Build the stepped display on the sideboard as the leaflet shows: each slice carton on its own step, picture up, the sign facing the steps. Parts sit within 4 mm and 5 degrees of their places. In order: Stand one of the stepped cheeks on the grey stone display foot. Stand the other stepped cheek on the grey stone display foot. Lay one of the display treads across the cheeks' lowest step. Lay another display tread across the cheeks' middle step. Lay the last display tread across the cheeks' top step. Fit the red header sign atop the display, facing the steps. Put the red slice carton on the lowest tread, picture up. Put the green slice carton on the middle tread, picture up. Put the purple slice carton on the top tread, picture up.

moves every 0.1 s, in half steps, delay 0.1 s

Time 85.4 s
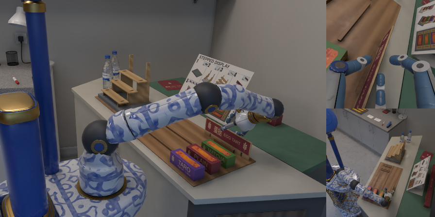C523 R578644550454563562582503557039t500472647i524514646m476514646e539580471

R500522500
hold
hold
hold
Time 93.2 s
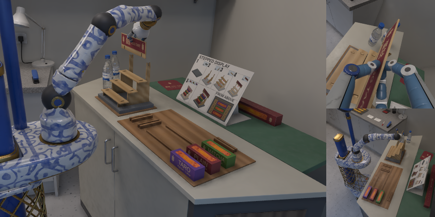C523 R465579668455564562583504556000t500492646i505505644m495505644e448544560

B499507500
hold
hold
hold
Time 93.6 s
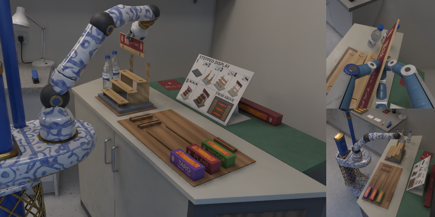C523 R463579669455564562583504556000t500492646i505505644m495505644e446544563

hold
R511508505
R526516512
R533522521
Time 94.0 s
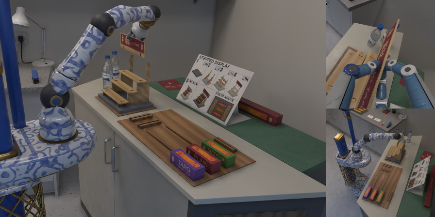C523 R465580670455564562583504556000t500492646i505505644m495505644e446544563

R531522522
R528518517
R523514513
R519512512
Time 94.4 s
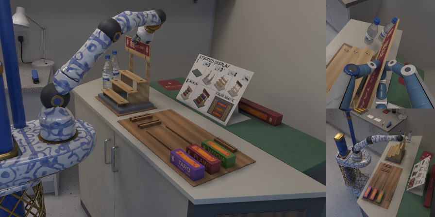C523 R471584674455564562582504556000t500492646i505505644m495505644e452550569

R515512511
R508508507
hold
hold
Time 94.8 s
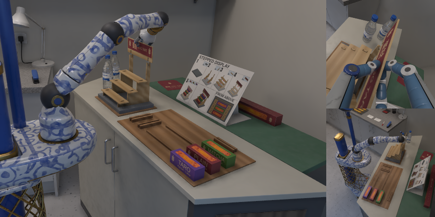C523 R474586676455564562582504556000t500492646i505505644m495505644e454554572

hold
R502500501
R502504501
R500508500
R500510500
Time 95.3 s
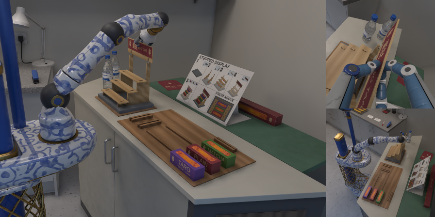C523 R474587676455564562583504556000t500492646i505505644m495505644e454554572

R500508500
R500506500
R500504500
R500504500
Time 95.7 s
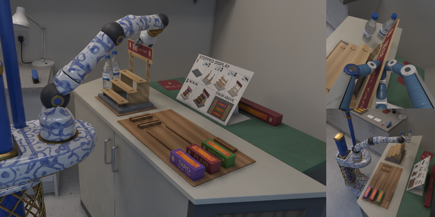C523 R474589676455564562583504556000t500492646i505505644m495505644e454554571

R500508500
R501510498
R501510498500498500500
R498510499
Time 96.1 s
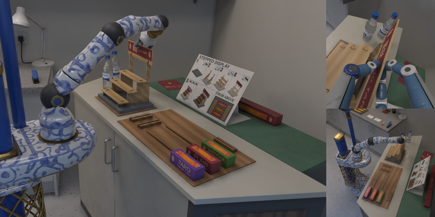C523 R474590676455564562583504556000t500492646i505505644m495505644e455554571

R500510500
R500510500
R501510498
R500510500
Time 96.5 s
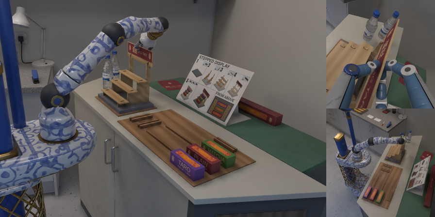C523 R474593676454564561582504557000t500492646i505505644m495505644e455554571

R500510500
R500510500
R501510498
R499510498
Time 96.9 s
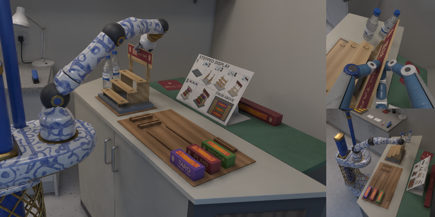C523 R474595676454564561582504557000t500492646i505505644m495505644e455554571

R498510499
R500510500
R500510500
R500508500
